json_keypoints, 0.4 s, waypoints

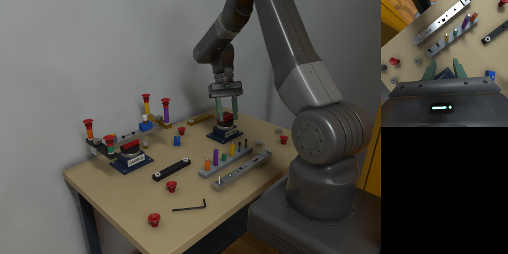R 474 -168 919, -37 24 -90, 55 84 0, 42. Base. Camera -165 622 1380, 65 -62 -44, -70 -72 -2
{"arm": {"points": [518.2, -196.2, 1026.6, 456.9, -193.7, 918.9, 490.8, -141.7, 918.7]}, "base": [0.0, 0.0, 0.000]}

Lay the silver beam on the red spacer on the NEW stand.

{"arm": {"points": [430.0, -153.1, 1042.7, 385.6, -143.1, 927.4, 437.2, -108.6, 927.3]}, "base": [0.0, 0.1, 0.000]}
